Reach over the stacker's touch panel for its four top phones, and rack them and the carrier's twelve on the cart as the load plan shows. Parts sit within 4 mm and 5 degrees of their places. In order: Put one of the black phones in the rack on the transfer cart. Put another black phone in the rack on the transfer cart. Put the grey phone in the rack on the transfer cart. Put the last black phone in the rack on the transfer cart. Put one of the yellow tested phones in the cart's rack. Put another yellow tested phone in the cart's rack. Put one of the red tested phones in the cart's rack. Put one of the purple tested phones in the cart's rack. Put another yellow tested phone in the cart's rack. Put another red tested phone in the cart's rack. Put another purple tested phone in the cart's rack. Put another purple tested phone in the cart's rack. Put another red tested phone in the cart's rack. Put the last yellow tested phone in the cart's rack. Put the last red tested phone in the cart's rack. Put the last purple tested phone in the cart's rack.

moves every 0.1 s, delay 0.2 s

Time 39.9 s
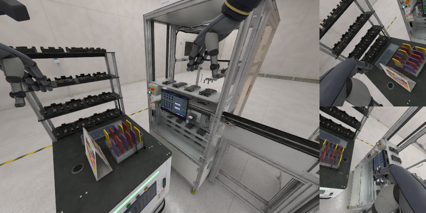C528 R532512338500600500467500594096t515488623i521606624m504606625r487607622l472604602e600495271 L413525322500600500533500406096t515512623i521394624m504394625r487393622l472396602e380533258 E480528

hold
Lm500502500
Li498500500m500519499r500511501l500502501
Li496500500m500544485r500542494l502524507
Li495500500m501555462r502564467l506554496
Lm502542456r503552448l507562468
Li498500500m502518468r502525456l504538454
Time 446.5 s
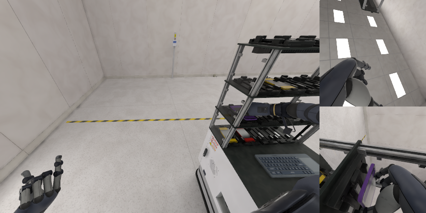C534 R634602387506560580400500508047t515505625i515590625m506545562r490543556l478542551e625540284 L412581292462445574410539482072t515512623i515394623m506456574r490459566l478461559e436629178 E480534

hold
hold
R499502507
R498506513501499500500
R499508512
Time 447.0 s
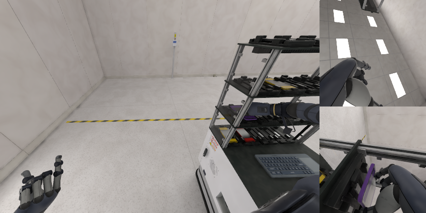C534 R634602387506560580400500508047t515505625i515590625m506545562r490543556l478542551e625540284 L412581292462445574410539482072t515512623i515394623m506456574r490459566l478461559e436629178 E480534

R500507508501500500500
R500507503
R500509500
R500508499
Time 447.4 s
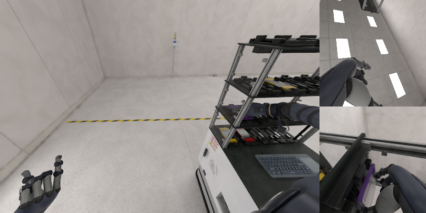C534 R634606391505559580400500507047t515505625i515590625m506545562r490543556l478542551e626548286 L412581291462445574410539482072t515512623i515394623m506456574r490459566l478461559e436629178 E480534

R500507499
R500504500
hold
hold
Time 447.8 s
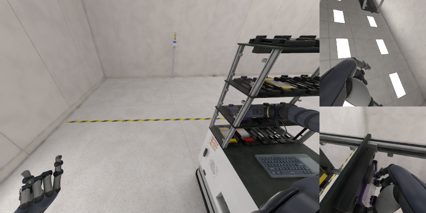C534 R634609391505559581400500507047t515505625i515590625m506545562r490543556l478542551e626552286 L412581292462445574410539482072t515512623i515394623m506456574r490459566l478461559e436629178 E480534

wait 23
Rt501516500i501482500
Rt500504500i500496500
Rt500499500i500501500
Rt500498500i500502500
Rt500497500i500503500
Rt500495500i500505500m500500501r500500501l500500501
Rt501485498i501512498m500499505r500497503l500498504
Rm500499506r500497504l500499503
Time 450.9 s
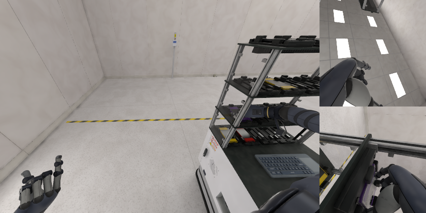C534 R634609391506559581400500507052t514502625i515594625m506545562r490543556l478542551e626553286 L412581292462445574410539482072t515512623i515394623m506456574r490459566l478461559e436629178 E480534

Rt501489498i500507499m500500506r500500505l501498505
R500500500t501494498m500500506r500500504l500500503
Rt502496498m500500505l500500503
Rm500499504r500500502l500500502
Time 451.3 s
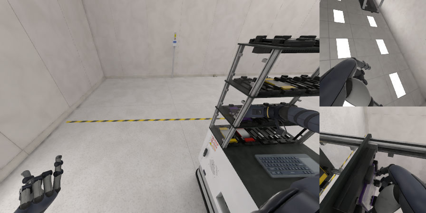C534 R634609391506559581400500507072t514488623i515606624m506544569r490541561l478540555e626553286 L412581292462445574410539482072t515512623i515394623m506456574r490459566l478461559e436629178 E480534

Rr500500502
Rt501501501r500500502
Rt502503501r500500502l501500501
Rt501505502r500500502
Rt501506502
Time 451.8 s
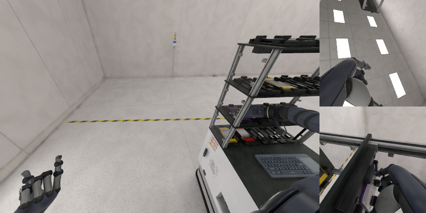C534 R634609392506559581400500507074t515485621i515605624m506543574r490541564l478540558e626553286 L412581292462445574410539482072t515512623i515394623m506456574r490459566l478461559e436629178 E480534

Rt501506502r500499501l500499501
Rt502507502
hold
Rt502504501
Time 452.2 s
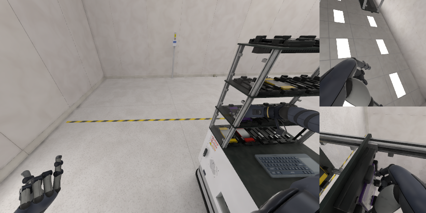C534 R634609392506559581400500507069t515491623i515605624m506543574r490540566l479539559e626553286 L412581292462445574410539482072t515512623i515394623m506456574r490459566l478461559e436629178 E480534

Rt502502500
Rt502499500
Rt502497499
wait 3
Rt502499500
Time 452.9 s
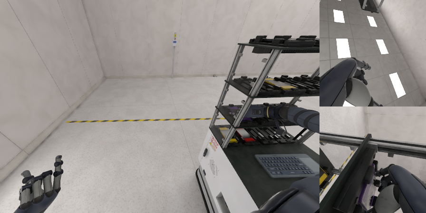C534 R634609391505559580400500507066t516493623i515605624m506543574r490540566l479539560e626553286 L412581292462445574410539482072t515512623i515394623m506456574r490459566l478461559e436629178 E480534

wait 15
Rt502499499
hold
hold
R500500500t502500500
Rt504500500
Rt503500500
hold
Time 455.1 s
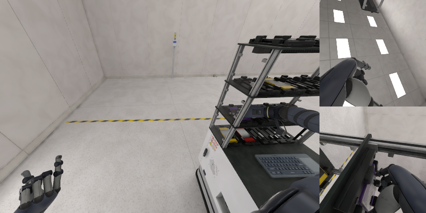C534 R634609392506559581400500507067t516492623i515605624m506543574r490540566l479539560e626553286 L412581292462445574410539482072t515512623i515394623m506456574r490459566l478461559e436629178 E480534

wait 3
R500500500
hold
R500499500
R500496498
R502488492
R504481484500500500500
R505482473t497497501
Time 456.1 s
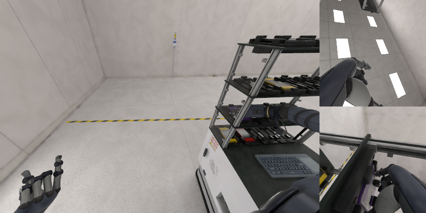C534 R634608391505559580400500507067t517492623i515605624m506543574r490540566l479539560e626551286 L412581292462445574410539482072t515512623i515394623m506456574r490459566l478461559e436629178 E480534

R506490464t497496501
R507495457t497497500
R508497451
R508491449498501501500t499499500
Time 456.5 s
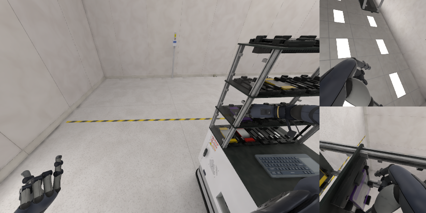C534 R636602381506559581400500507070t516489623i515605624m506543574r490540566l479539560e626535282 L412581292461445574410539482072t515512623i515394623m506456574r490459566l478461559e436629178 E480534

R506477456495502504500
R505464466492504508500e486465486
R504459478489506511500e484468494
R504460487488507513500e486475499
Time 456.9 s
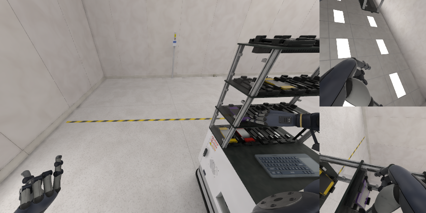C534 R639597361506561579400497509072t515487623i515605624m506543574r490540566l479539560e623521271 L412580292462445574410539482072t515512623i515394623m506456574r490459566l478461559e436629178 E480534

R505465492489508514500
R507472492490509514500
R508478492490510514500
R508482492491511513500
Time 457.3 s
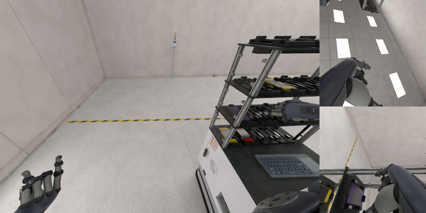C534 R641581353501573568404482521071t515488623i515605624m506543574r490540566l479539560e618510269 L412581292461445574410539482072t515512623i515394623m506456574r490459566l478461559e436629178 E480534

R507486493492511513500
R508490493492511513500
R509495493492512513500
R510497493492512512500
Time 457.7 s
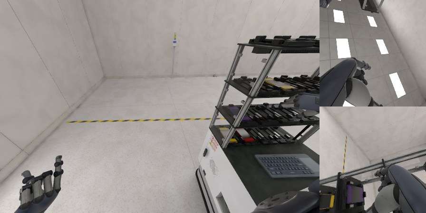C534 R644573349496581558414467539071t515488623i515605624m506543574r490540566l479539560e616507269 L412581292461445574410539482072t515512623i515394623m506456574r490459566l478461559e436629178 E480534

R509498494493510510500
R506499496495507508500
R502500498498504504500
hold
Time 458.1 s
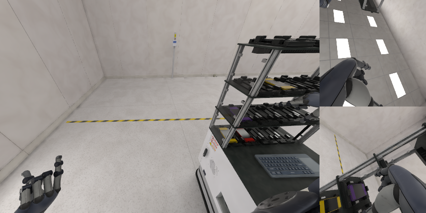C534 R647571346490586550428459556071t515488623i515605624m506543574r490540566l479539560e616507269 L412581292462445574410539482072t515512623i515394623m506456574r490459566l478461559e436629178 E480534

R500500500500500500500
hold
hold
hold
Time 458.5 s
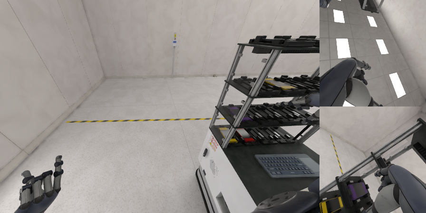C534 R648571345488587549432457560071t515488623i515605624m506543574r490540566l479539560e616507269 L412581292462445574410539482072t515512623i515394623m506456574r490459566l478461559e436629178 E480534

hold
B497500503
B491500507
B485500513
B479500518
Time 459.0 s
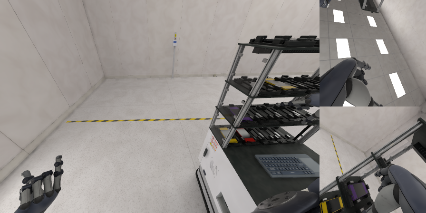C534 R648572345488587548432457560071t515488623i515605624m506543574r490540566l479539560e616508268 L412581291462445574410539482072t515512623i515394623m506456574r490459566l478461559e436629178 E480534

B472499523
R499499499 B466499528
L500500498 B461499532
B456499536
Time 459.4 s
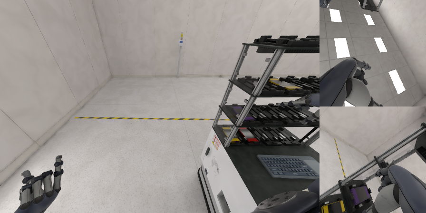C534 R648572345488587548432457560071t515488623i515605624m506543574r490540566l479539560e616508269 L412581291462445574410539482072t515512623i515394623m506456574r490459566l478461559e435629180 E480534

B450498542
L500499498 B446498546
R500499499 B442497548
B438497551
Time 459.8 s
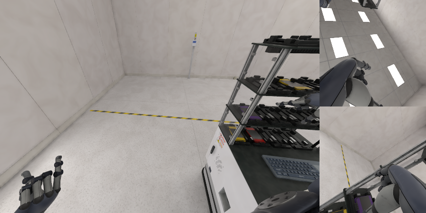C534 R648571345488587548432457560071t515488623i515605624m506543574r490540566l479539560e616507269 L412581291461445574410539482072t515512623i515394623m506456574r490459566l478461559e434629182 E480534

B434497554
B431497555
B429496558
B428496561
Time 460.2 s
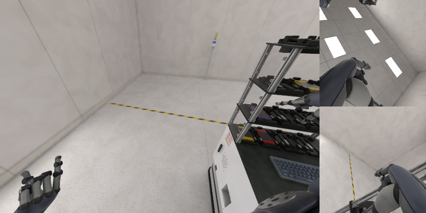C534 R648571346488587548432457560071t515488623i515605624m506543574r490540566l479539560e616507270 L412581291462445574410539482072t515512623i515394623m506456574r490459566l478461559e434629182 E480534

B427496561
R500501501 B426496561
B425495561
B425495561
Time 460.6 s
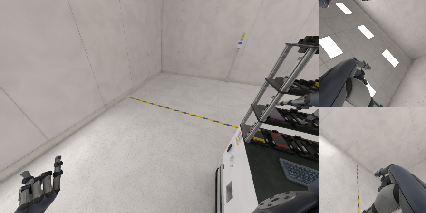C534 R648571346488587548432457560071t515488623i515605624m506543574r490540566l479539560e616507270 L412581291462445574410539482072t515512623i515394623m506456574r490459566l478461559e434629183 E480534

B427496559
B429496557
B430496557
B433496555
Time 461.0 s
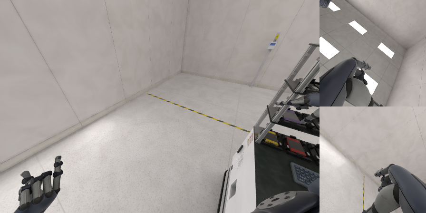C534 R648571346488587548432457560071t515488623i515605624m506543574r490540566l479539560e616507271 L412581291462445574410539482072t515512623i515394623m506456574r490459566l478461559e434629183 E480534

R501500500 B436496552
B440497549
B443497545
B448497542
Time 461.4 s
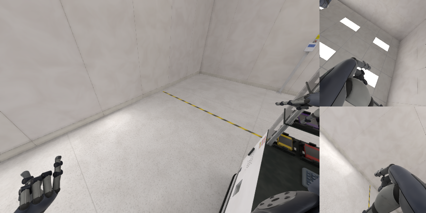C534 R648571346488587548432457560071t515488623i515605624m506543574r490540566l479539560e616507270 L412581291462445574410539482072t515512623i515394623m506456574r490459566l478461559e434629183 E480534

B453498538
R500501501 B458498532
L500500502 B464498529
B470498525
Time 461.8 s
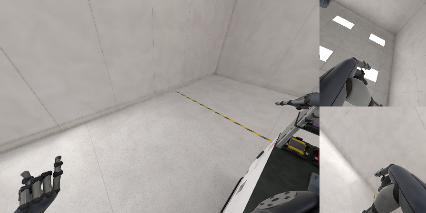C534 R648571346488587549432457560071t515488623i515605624m506543574r490540566l479539560e615507270 L412581291462445574410539482072t515512623i515394623m506456574r490459566l478461559e435629181 E480534

B475499518
R500500501 L500501503 B481499512
R501500500 B488499508
B494499504
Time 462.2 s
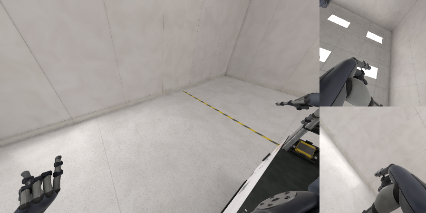C534 R648571346488587548432457560071t515488623i515605624m506543574r490540566l479539560e616507270 L412581291462445574410539482072t515512623i515394623m506456574r490459566l478461559e435629179 E480534

hold
hold
hold
hold
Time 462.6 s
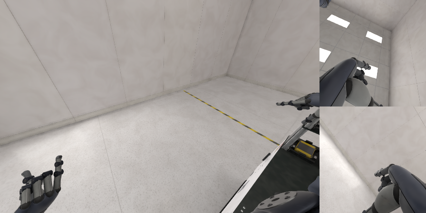C534 R648571345488587548432457560071t515488623i515605624m506543574r490540566l479539560e616507269 L412581292462445574410539482072t515512623i515394623m506456574r490459566l478461559e436629178 E480534

hold
hold
hold
hold
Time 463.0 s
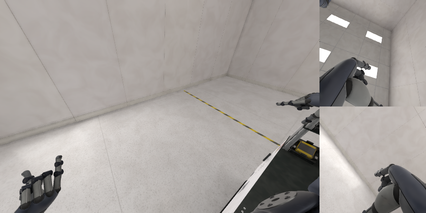C534 R648571345488587548432457560071t515488623i515605624m506543574r490540566l479539560e616508269 L412581292462445574410539482072t515512623i515394623m506456574r490459566l478461559e436629178 E480534

hold
B500500500
hold
B499500495
B496500484
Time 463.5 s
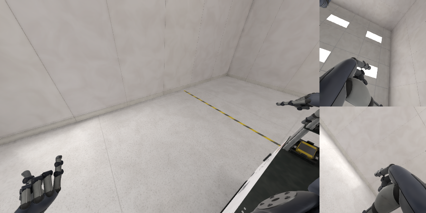C534 R648571345488587548432457560071t515488623i515605624m506543574r490540566l479539560e616507269 L412581292462445574410539482072t515512623i515394623m506456574r490459566l478461559e436629178 E480534

B493500469
R502500497 L501499499 B489500454
B486501442
R502499497 L502499499 B484501432
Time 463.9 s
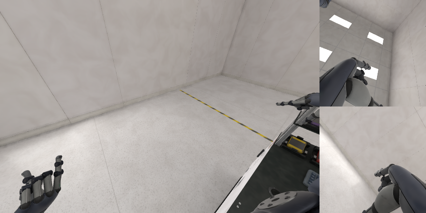C534 R648571345488587548432458560071t515488623i515605624m506543574r490540566l479539560e615507270 L412581291462445574410539482072t515512623i515394623m506456574r490459566l478461559e437629177 E480534

R501499497 B483501424
B482502420
B481502418
R500499499 B481502421
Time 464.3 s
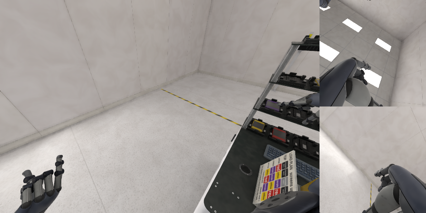C534 R648571345488587548432457560071t515488623i515605624m506543574r490540566l479539560e614508272 L412581292462445574410539482072t515512623i515394623m506456574r490459566l478461559e436629177 E480534

L500500499 B482502426
B484501433
B486501444
R498500502 B489501457
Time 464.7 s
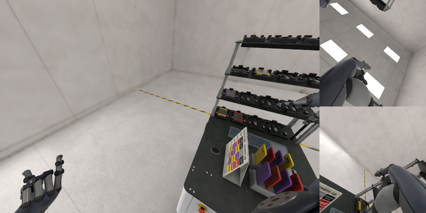C534 R648571345488587549432457560071t515488623i515605624m506543574r490540566l479539560e614508272 L412581292462445574410539482072t515512623i515394623m506456574r490459566l478461559e436629178 E480534

R498500503 L498501500 B493501471
B497501487
R497500503
L498500501
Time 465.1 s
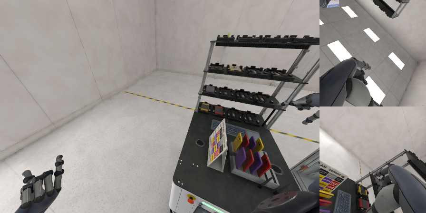C534 R648571345488586549432457560071t515488623i515605624m506543574r490540566l479539560e615508270 L412581292461445574410539482072t515512623i515394623m506456574r490459566l478461559e436629179 E480534

hold
L500500499
hold
hold
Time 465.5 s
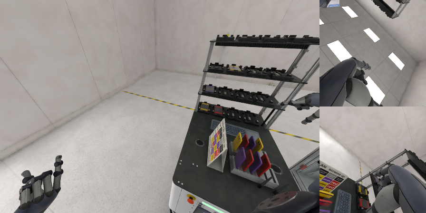C534 R648571345488587548432457560071t515488623i515605624m506543574r490540566l479539560e616507268 L412581291461445574410539482072t515512623i515394623m506456574r490459566l478461559e436629178 E480534

hold
hold
hold
hold
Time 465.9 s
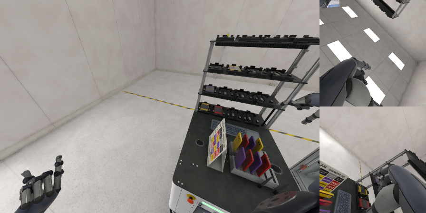C534 R648571345488587548432457560071t515488623i515605624m506543574r490540566l479539560e616507269 L412581292462445574410539482072t515512623i515394623m506456574r490459566l478461559e436629178 E480534

hold
R495502505497503504500
R490505511494506508500
R489508514492508511500
R490509514491509512500
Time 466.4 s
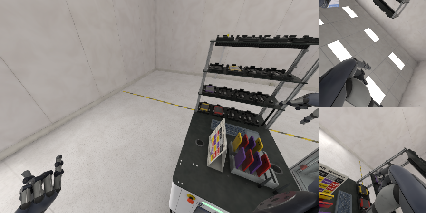C534 R646572347486587546436456563071t515488623i515605624m506543574r490540566l479539560e615507269 L412581292462445574410539482072t515512623i515394623m506456574r490459566l478461559e436629178 E480534

R495511511491511512500
R499512506491512512500
R504513501491512511500
R508513498491513510500
